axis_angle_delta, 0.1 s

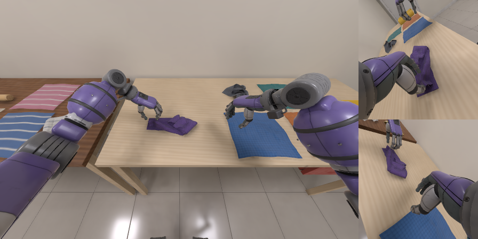R 489 -222 933, 0 0 -100, 84 54 0, 44, tips 15 17 124, 21 76 126, 4 76 126, -13 77 122. L 573 139 860, 0 0 -100, -9 100 0, 39, tips 15 -20 124, 21 -73 125, 4 -74 125, -13 -74 121. Base. Head 0 48. Camera 172 0 1290, 67 0 -74, 0 -100 0

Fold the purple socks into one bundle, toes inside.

right position: -0.8 -1.6 0.0; rotation: 0.00 0.00 -1.00 2.5; gripper: 4.4; thumb: 0.0 0.0 0.0; index: 0.0 -0.1 0.0; middle: 0.0 -0.1 0.0; ring: 0.0 -0.1 0.0
left position: -0.1 -0.2 -0.3; rotation: 0.00 0.00 -1.00 4.5; gripper: 3.8; thumb: 0.0 0.1 0.0; index: 0.0 0.0 0.0; middle: 0.0 0.0 0.0; ring: 0.0 -0.1 0.0
base: 0.0 0.0 0.0
